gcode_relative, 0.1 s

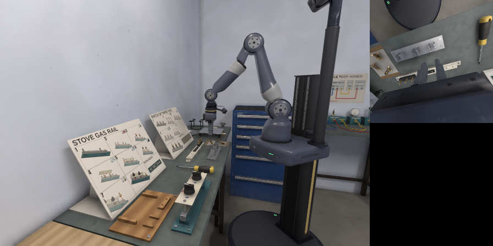R 354 -208 153, 1 0 -100, 65 76 0, 22. Base. Camera 892 752 438, -35 -91 -20, -93 36 -2

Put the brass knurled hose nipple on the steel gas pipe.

M100 (base) -12.7 -17.1 0.0
